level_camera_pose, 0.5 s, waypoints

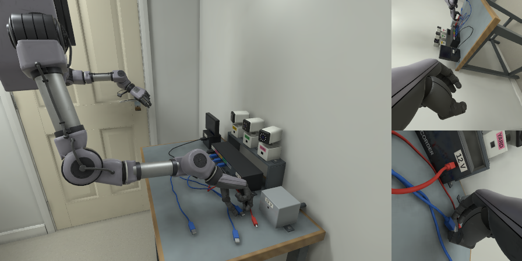R 147 497 546, 30 86 -41, 90 -11 43, 26, tips 14 27 124, 22 68 126, 5 68 125, -11 40 66, -27 37 59. L -325 362 1361, 51 81 29, -64 13 75, 29, tips 15 -25 124, 22 -69 125, 5 -69 125, -11 -40 66, -27 -38 59. Base. Camera 514, 0 37 93, 100 0 0
R537624386530586459590489543026t500500500i500500500m500500500r500500500l500500500 L419590590551581529436513575029t500500500i500500500m500500500r500500500l500500500 B500500500

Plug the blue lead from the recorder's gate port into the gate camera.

R535624390541567438589484542031t502495501 Lt500499500r500500499
